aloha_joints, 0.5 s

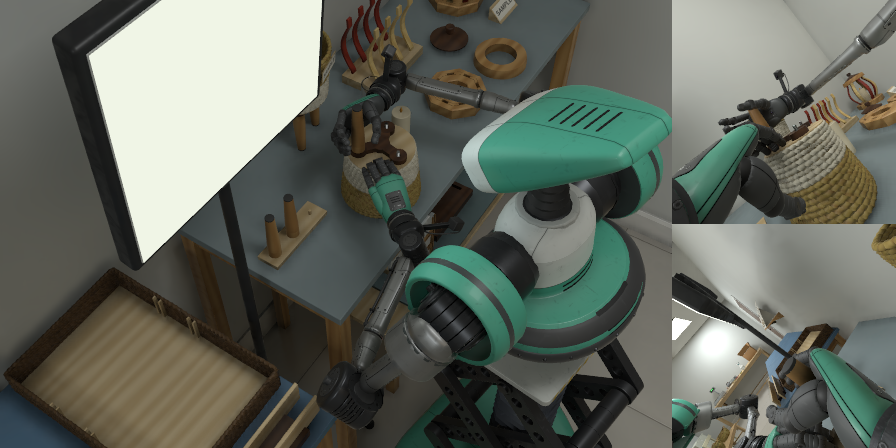R joints 60 31 -52 62 146 -82 1, 492 -50 241, -77 64 0, 64 77 0, 42, tips 18 19 125, 21 77 126, 4 76 126, -12 76 121, -28 78 109. L joints 29 32 -68 121 138 44 -102, 441 -79 115, 64 -42 -65, -59 28 -76, 78, tips 15 0 124, 21 -94 126, 4 -93 125, -13 -94 121, -28 -95 107. Torso joints 275. Base. Camera -351 832 1506, 45 -43 -78, -72 -69 -4
[0.501, 0.560, -1.182, 2.111, 2.407, 0.772, -1.778, 0.81, 0.015, 0.000, 0.124, 0.021, -0.094, 0.126, 0.004, -0.093, 0.125, -0.013, -0.094, 0.121, -0.028, -0.095, 0.107, 1.052, 0.540, -0.913, 1.089, 2.546, -1.435, 0.015, 0.44, 0.018, 0.019, 0.125, 0.021, 0.077, 0.126, 0.004, 0.076, 0.126, -0.012, 0.076, 0.121, -0.028, 0.078, 0.109, 0.275, 0.000, 0.000, 0.000]

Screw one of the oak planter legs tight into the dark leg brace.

[0.504, 0.560, -1.184, 2.105, 2.428, 0.776, -1.784, 0.67, 0.015, 0.000, 0.125, 0.021, -0.093, 0.125, 0.004, -0.081, 0.125, -0.013, -0.094, 0.121, -0.028, -0.095, 0.107, 1.052, 0.540, -0.913, 1.087, 2.547, -1.436, 0.014, 0.41, 0.057, 0.103, 0.073, 0.026, 0.140, 0.100, 0.005, 0.147, 0.108, -0.017, 0.139, 0.104, -0.039, 0.119, 0.089, 0.275, 0.000, 0.000, 0.000]
